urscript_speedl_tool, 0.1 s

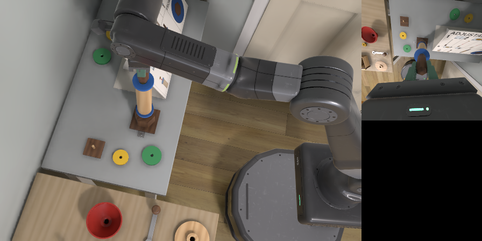R -36 755 418, -1 100 0, 3 0 100, 25. Camera 1132, 8 94 35, 100 -8 0

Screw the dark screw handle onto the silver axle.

speedl(in_tool([0.000, 0.000, 0.000, 0.00, -0.01, 0.04]), a=5)
rq_move(165)
